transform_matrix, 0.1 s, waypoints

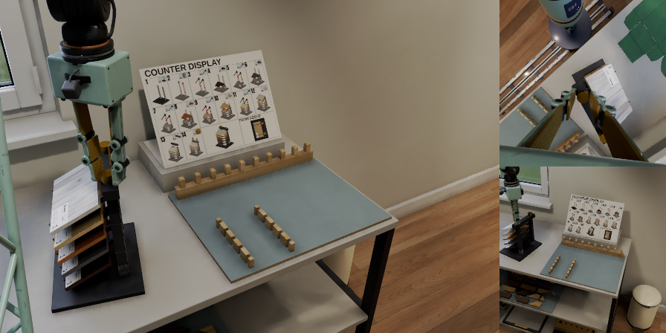R 514 -253 305, 0 0 -100, 75 66 0, 37. Base. Camera -311 -94 809, 73 -44 -53, -50 -86 2
matrix: -0.662 0.750 -0.004 0.514 0.750 0.662 0.003 -0.253 0.005 -0.001 -1.000 0.305; gripper: 0.037
base: 0.000 0.000 0.000

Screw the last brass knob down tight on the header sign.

matrix: -0.735 0.678 -0.005 0.514 0.678 0.735 0.003 -0.253 0.005 -0.001 -1.000 0.305; gripper: 0.036
base: 0.000 -0.001 0.000
